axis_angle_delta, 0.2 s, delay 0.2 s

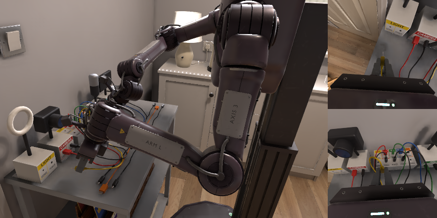R 560 65 124, 76 -1 -64, -1 -100 1, 11. L 483 283 78, 41 11 -91, 26 -97 0, 11. Base. Camera 125 759 567, 19 -87 -45, -97 -24 5

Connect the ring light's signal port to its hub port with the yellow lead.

right position: 5.4 1.5 -3.8; rotation: 0.32 -0.78 0.54 0.9; gripper: 0.0
left position: 4.4 1.4 -1.5; rotation: 0.01 0.00 -1.00 14.3; gripper: 0.0
base: 0.0 0.0 0.0
